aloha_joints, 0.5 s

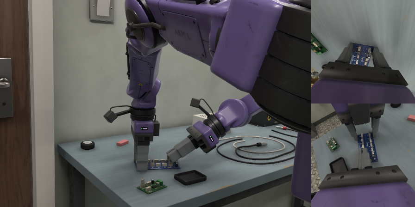R joints 94 37 58 97 121 8 -38, 561 -7 834, 35 74 -58, 90 -43 0, 3. L joints 107 -4 30 57 128 68 79, 610 66 812, 0 0 -100, 90 -43 0, 59. Torso joints 701. Camera -65 513 1125, 80 -58 -18, -58 -81 5
[1.873, -0.063, 0.531, 0.992, 2.231, 1.182, 1.371, 0.63, 1.642, 0.637, 1.017, 1.699, 2.107, 0.141, -0.656, 0.03, 0.701]

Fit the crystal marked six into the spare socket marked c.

[1.860, -0.068, 0.527, 0.984, 2.230, 1.171, 1.381, 0.52, 1.623, 0.569, 1.074, 1.605, 2.127, 0.200, -0.680, 0.00, 0.702]
